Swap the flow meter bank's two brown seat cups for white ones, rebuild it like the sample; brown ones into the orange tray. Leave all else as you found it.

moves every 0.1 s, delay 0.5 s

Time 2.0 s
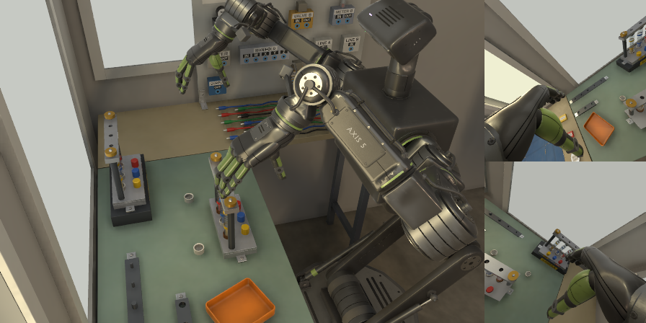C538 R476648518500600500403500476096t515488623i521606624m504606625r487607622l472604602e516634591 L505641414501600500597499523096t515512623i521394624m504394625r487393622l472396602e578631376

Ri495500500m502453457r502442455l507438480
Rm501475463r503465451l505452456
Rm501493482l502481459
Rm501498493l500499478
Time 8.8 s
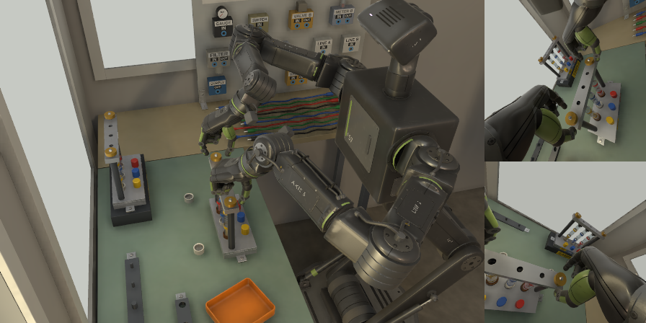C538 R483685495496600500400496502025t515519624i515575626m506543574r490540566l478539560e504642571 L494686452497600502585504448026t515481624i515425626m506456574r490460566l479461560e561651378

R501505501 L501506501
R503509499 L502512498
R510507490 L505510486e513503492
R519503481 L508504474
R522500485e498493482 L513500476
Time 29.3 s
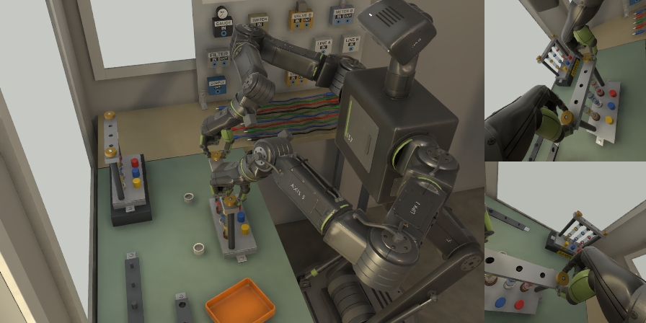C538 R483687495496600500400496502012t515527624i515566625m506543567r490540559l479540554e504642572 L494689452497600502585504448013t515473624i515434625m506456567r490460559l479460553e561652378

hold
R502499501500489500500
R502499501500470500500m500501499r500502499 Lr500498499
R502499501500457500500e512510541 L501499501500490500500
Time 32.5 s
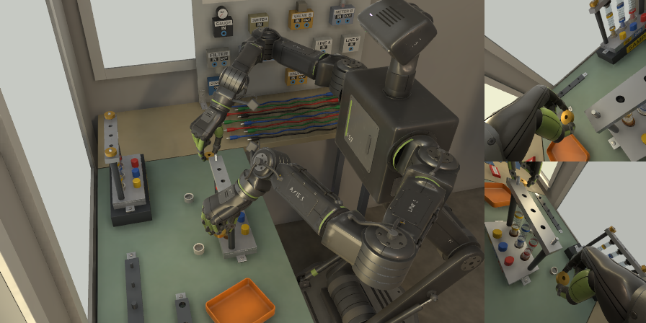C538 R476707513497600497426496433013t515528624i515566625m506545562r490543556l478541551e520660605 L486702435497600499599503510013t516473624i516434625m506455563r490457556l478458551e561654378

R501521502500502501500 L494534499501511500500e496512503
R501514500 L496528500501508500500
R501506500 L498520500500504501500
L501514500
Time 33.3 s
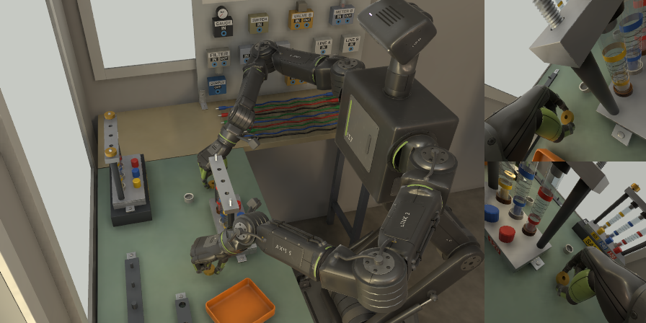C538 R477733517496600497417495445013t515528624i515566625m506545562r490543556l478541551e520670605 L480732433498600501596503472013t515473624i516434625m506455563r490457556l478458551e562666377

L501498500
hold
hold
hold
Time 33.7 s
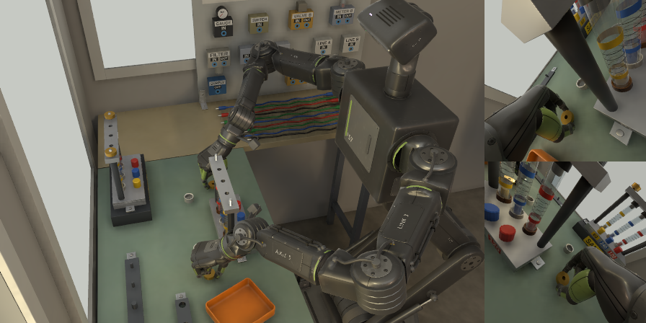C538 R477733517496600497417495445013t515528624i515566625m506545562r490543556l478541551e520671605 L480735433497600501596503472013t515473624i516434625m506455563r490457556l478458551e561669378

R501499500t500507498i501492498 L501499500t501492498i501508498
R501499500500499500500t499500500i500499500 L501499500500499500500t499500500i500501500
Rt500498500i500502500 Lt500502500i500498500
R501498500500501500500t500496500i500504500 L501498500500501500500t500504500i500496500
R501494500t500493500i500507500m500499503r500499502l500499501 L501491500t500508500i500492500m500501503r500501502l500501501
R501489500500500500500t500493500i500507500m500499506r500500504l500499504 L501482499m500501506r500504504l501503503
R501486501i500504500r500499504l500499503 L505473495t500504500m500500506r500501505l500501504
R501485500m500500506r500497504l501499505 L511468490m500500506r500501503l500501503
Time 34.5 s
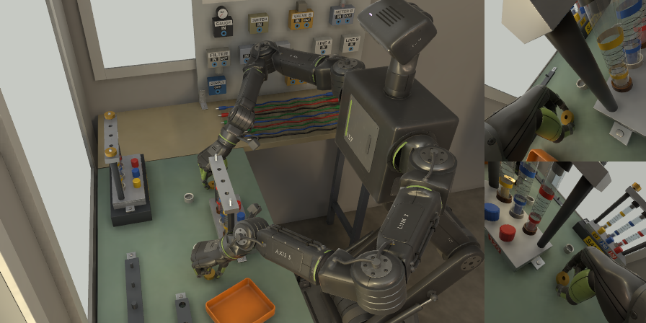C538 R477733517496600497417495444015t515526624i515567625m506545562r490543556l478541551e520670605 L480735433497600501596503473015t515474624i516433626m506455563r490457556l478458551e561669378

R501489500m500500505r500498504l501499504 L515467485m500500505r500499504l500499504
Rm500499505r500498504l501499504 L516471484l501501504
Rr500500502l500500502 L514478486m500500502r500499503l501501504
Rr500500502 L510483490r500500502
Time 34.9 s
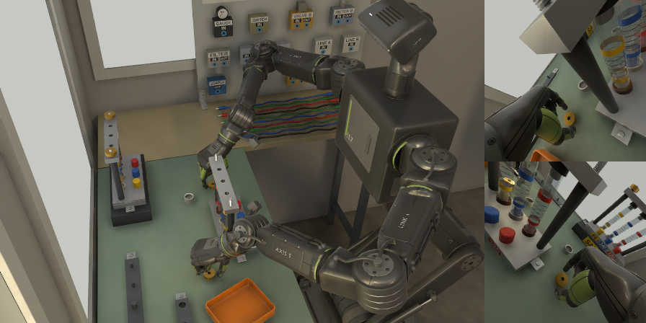C538 R477731517496600497417496445024t514520624i515574625m506544566r490542558l478541553e520670605 L480731433497600501596503472025t515481624i516426626m506456566r490459558l478459552e562667377

Rl500500501 L505491494
L502497498r500501501
Rr500500501 L501499500r500501501
hold
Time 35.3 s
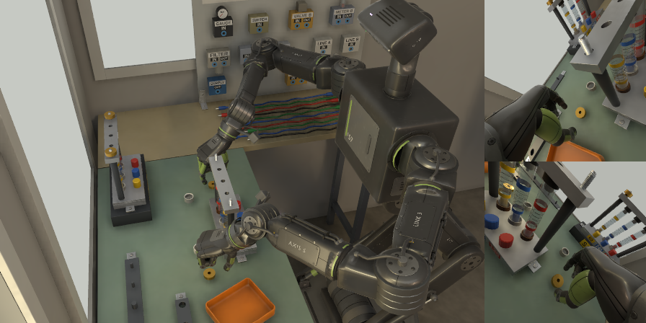C538 R478727517496600497417496445026t514518624i515575625m506544573r490540563l479539558e521668605 L485718428497600501596503472026t515482624i515425626m506456573r490459563l478460557e569662373

R501499500
Rt500497501i501505501m500500504
Rt500488502i501515502m499502521
Rt500478501i505521501m498523542
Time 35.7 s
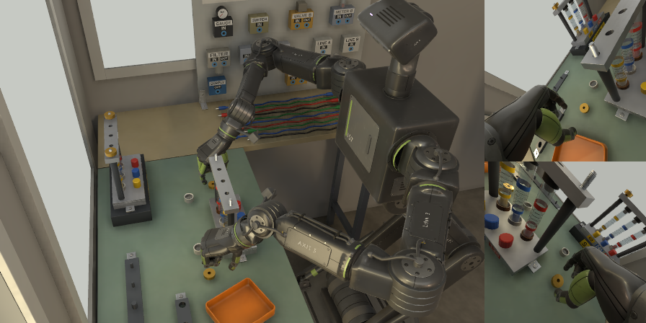C538 R477727517496600497417496445026t514518624i515575625m506543574r490540565l478539560e521668605 L488714425497600501596503472026t515482624i515425626m506456574r490459565l479461560e573660371

Rt501475498i506522498m500555544
Rt501483497i507515497m501557526
Rm502536506
Rm501515499
hold
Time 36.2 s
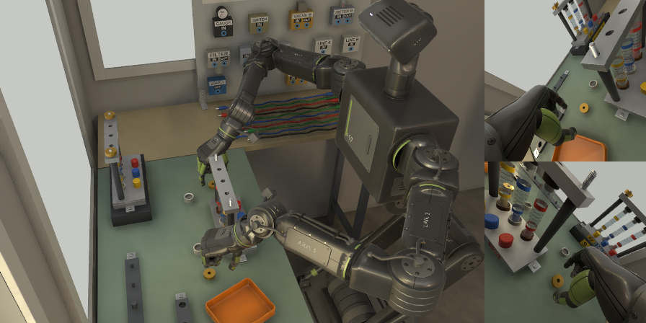C538 R477727517496600497417496445049t514505626i517591627m505547599r490540566l478539560e521668605 L488714425497600501596503472026t515482624i515425626m506456574r490460566l479461560e573660371

Rt500499500m500503500
hold
hold
R500487497500502500500t500512501i500490500m500488500
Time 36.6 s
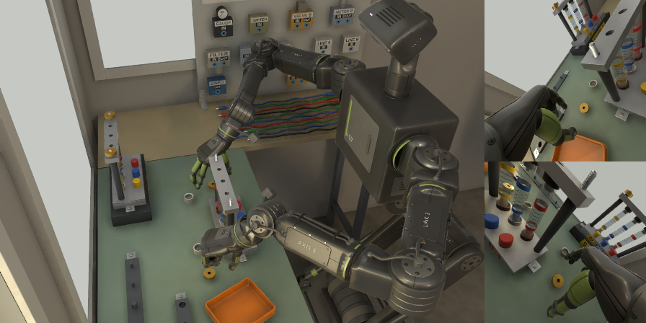C538 R477727517496600497417496445096t515489623i523604625m506603625r490540566l478539560e521668605 L488714425497600501596503472026t515482624i515425626m506456574r490460566l479461560e573660371

R499473494500504500500i500488500
R499460491500506500500t500514501i500489500m500488500
R499452489500507500500i500489500m500488500
R499447487500508500500t500506499i500487500m500488500
R499446486500508500500t500510500m500489500e487475482
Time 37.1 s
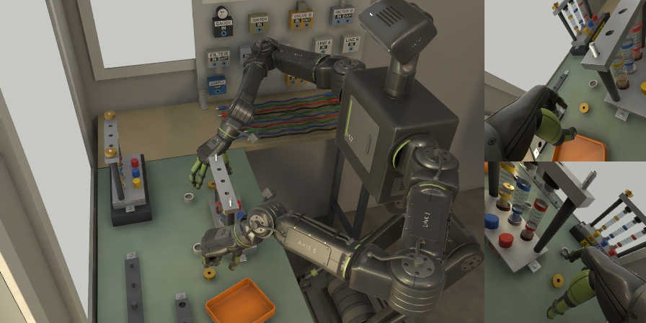C538 R477727517497600498416496445096t515488623i523604625m506606625r490540566l478539560e521668605 L488714425497600501596503472026t515482624i515425626m506456574r490460566l479461560e573660371

R501448484500508500500t500510500m500495500e487472479 Le499496500
R504452482500507500500t500501500m500499500e487474475
R510460478500506500500t500505500i500496500m500496500r500501499l500500498e487477473
R515471474500505500500t500501500i500499500m500499500r500501500l501500500e487479469
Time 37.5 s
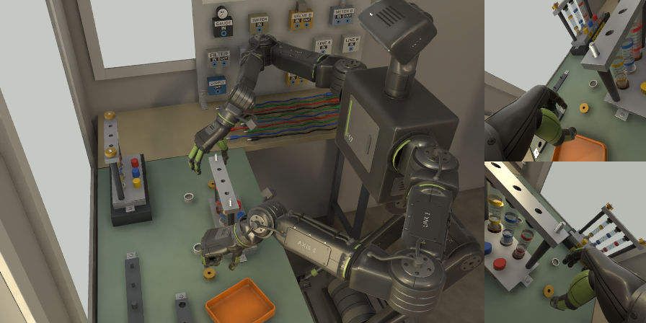C538 R476706512496600498411495455065t515504625i523584626m506585625r490540566l478539560e516661600 L488714425497600501596503472026t515482624i515425626m506456574r490460566l479461560e573660371

R518482464500505500500t500508499i500497500m500496499r500500499l501500499
R518492455500506500500t500501500i500502500m500501500r500500501l500500501
R516500451500506500500
R513506453500505500500
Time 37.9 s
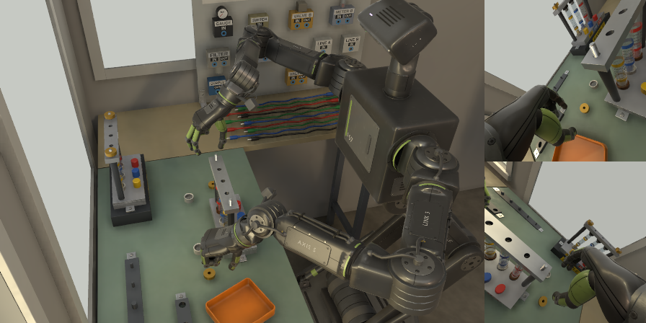C538 R477688505496600498407495463053t515511625i523579625m506580625r490540566l478539560e512652593 L488714425497600501596503472026t515482624i515425626m506456574r490460566l479461560e573659371

R510512462500504500500t500499500
R507515474500503500500
R504516487
R502514497
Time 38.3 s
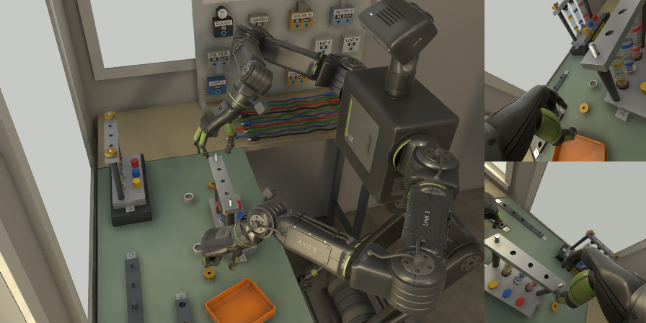C538 R485682486496600498404496472048t515515625i523578625m506579625r490540566l479539560e503643570 L488714425497600501596503472026t515482624i515425626m506456574r490460566l479461560e573659371

R501509501
hold
hold
hold
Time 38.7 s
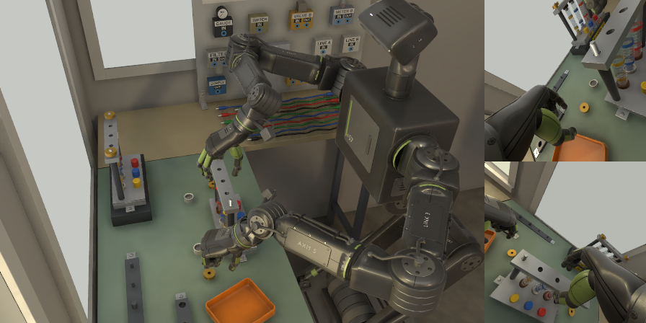C538 R488688473496600499403496477049t515515625i523579625m506579625r490541566l478539560e501644556 L488714424497600501596503472026t515482624i515425626m506456574r490460566l479461560e573659371

hold
hold
hold
hold
R500499503
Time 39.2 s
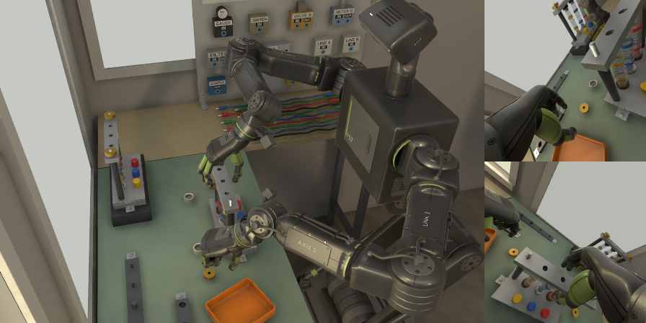C538 R488691473496600499403496477049t515515625i523579625m506579625r490541566l478539560e500645556 L488714424497600501596503472026t515482624i515425626m506456574r490460566l479461560e573659371

hold
R500499502
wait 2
R502502501t500505500i500495500m500495500
R502504502
Rt500505500i500495500m500495500
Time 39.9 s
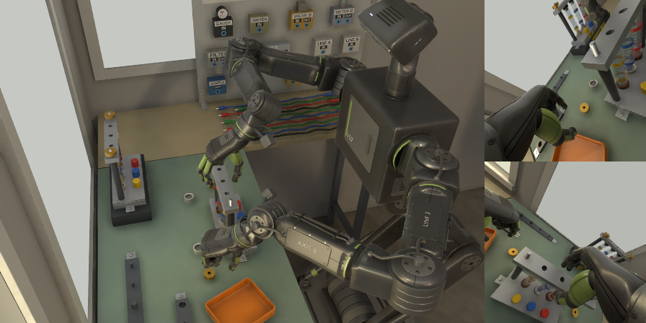C538 R487691473496600499403496477049t515515625i523579625m506579625r490541566l478539560e500646556 L488714424497600501596503472026t515482624i515425626m506456574r490460566l479461560e573659371

Rt500505500i500495500m500495500
R501499501t500504500i500495500m500495500
Rt500505500i500495500m500495500
Rt500500499i500495500m500498500
Rt501511498i500496499m500496499r500500499l501500499
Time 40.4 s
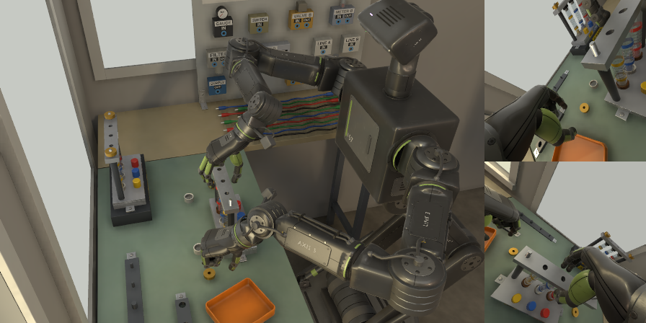C538 R488692474496600499403496477041t515519625i523575625m506575625r490541566l478539560e500646556 L488714424497600501596503472026t515482624i515425626m506456574r490460566l479461560e573659371

Rt502522495i499492498m500492497r500500497l501500497
Rt503530490i499488496m499488495
Rt502528491i498487496m499487495r500500497l501500497
Rt502529491i498485496m499485495r500500497l501500497
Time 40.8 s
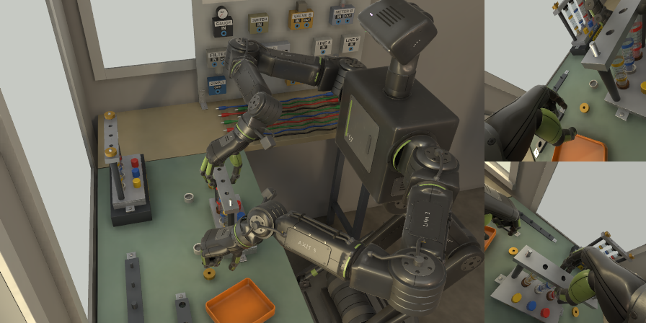C538 R488692474496600499403496477033t515521625i523569626m506570626r490541566l478539560e500646556 L488714424497600501596503472026t515482624i515425626m506456574r490460566l479461560e573659371

Rt502528491r500500497
Rr500500497l500500498
hold
Rr500501497l500501498 Lt500503501i500495501m500500505
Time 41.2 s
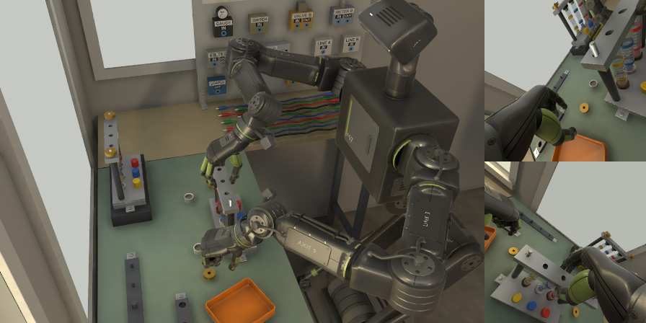C538 R488692473496600499403496477030t515524624i524570625m506570625r490540563l479539557e500646556 L488714424497600501596503472026t515482624i515425626m506456574r490460566l479461560e573659371

Lt500512502i502485502m499495523
Lt500522500i505476500m498475542
Rr499501498l500501499 Lt501524498i506477497m497452542
Lt501518497i506486497m500450525
Lm503463507
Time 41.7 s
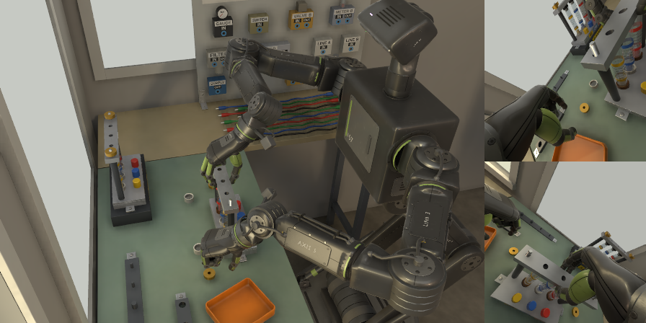C538 R488692473496600499403496477030t515524624i523569625m506569625r491540560l479539554e500646556 L488714424497600501596503472026t515482624i515425626m506456574r490460566l479461560e573659371

Rr500502499l500501499 Lt500503499m503481500
hold
Lt500495501i500505501m500507500
R501498501 L501499501500499500500t500484501i500512501m500512500
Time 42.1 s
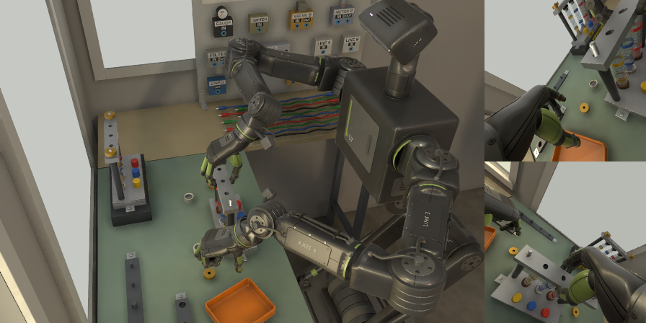C538 R488692473496600499403496477030t515524624i523569625m506569625r490542557l479541552e500646556 L488714424497600501596503472082t515507625i521398625m503421623r490460566l479461560e573659371

R501497501 Lt500485501i500513500m500512500
R501492501 Lt500488500i500511500m500512500
R501486501 Lt500488500i500511500m500512500
R501481501 Lt500486500i500512500m500512500
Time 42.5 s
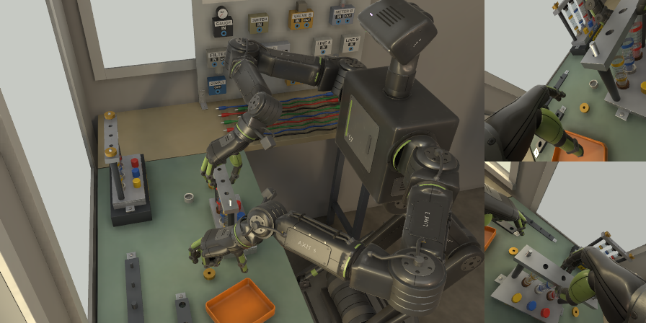C538 R488692473496600499403496477030t515524624i523569625m506569625r490543556l478542551e500646556 L488714424497600501596503472096t515512623i524395624m507394625r490460566l479461560e573659371

R501480502 L500497503t500488500i500511500m500512500
R501480502 L496492509t500499500i501500500m500501500
R501480503 L492485517t500495499i500503499m500503499r500500499l500500499
R504482510500498500500 L488478524t500498500i500505500m500504500r500500501l501500500
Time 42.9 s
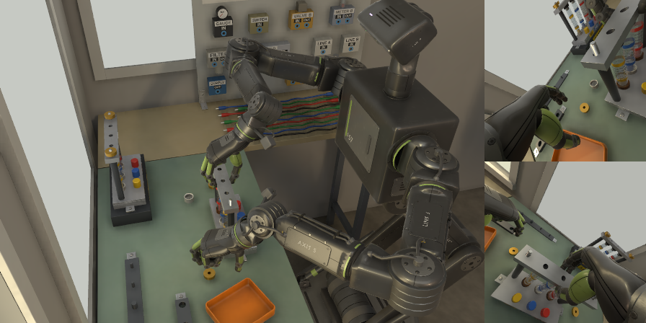C538 R488691473496600499403496477030t515524624i523569625m506569625r490543556l478542551e500646556 L488714424497600501596503473071t515496624i523409625m506409625r490460566l479461560e573659371

R508483519500495500500 L485473530500499500500t500497500i500505500m500505500r500500501l501500500
R513490532500491500500 L483471534500498500500t500499500i500501500m500501500
R517497542499489500500 L484470536500498500500t500491499i500503500m500503500r500500498l500500499
R517505547499487500500 L487471537500498500500t500498500i500502500m500501500r500500499l499500500e472481523
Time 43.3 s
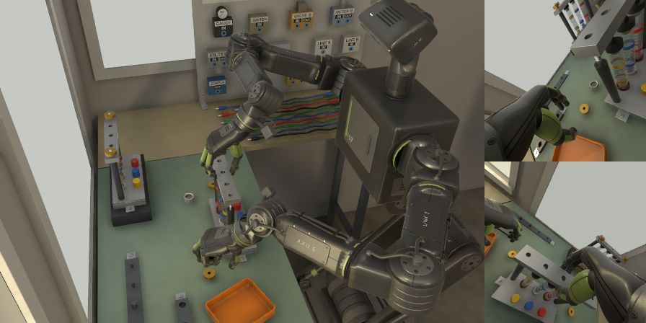C538 R488684473496600499403496477030t515524624i523569625m506569625r490543556l478542551e501642557 L487713426497600501596503473046t515483625i524421626m506422625r490460566l479461560e572659372

R514511547500486500500 L490472539500497501500t500493499i500505499m500505499r500500498l500500499
R506519544501486500500 L496474541500497501500t500505500i500499500m500499500r500500501l500500501
R498526540500486500500 L502477542500497500500
R492533535500487500500 L508483543500496500500
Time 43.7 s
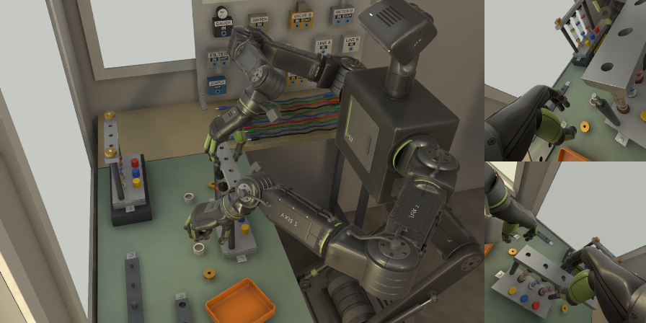C538 R492678483496600499406496468030t515524624i523569625m506569625r490543556l478542551e504641571 L480702439497600501597503474039t515480624i524425625m506425625r490460566l479461559e558653380

R489537531500489500500e529523541 L512488543500495500500
R490540529501491500500 L515495542500496500500
R492541527501493500500 L516502539500496500500e484490526
R495542526500495500500 L515511534500496500500
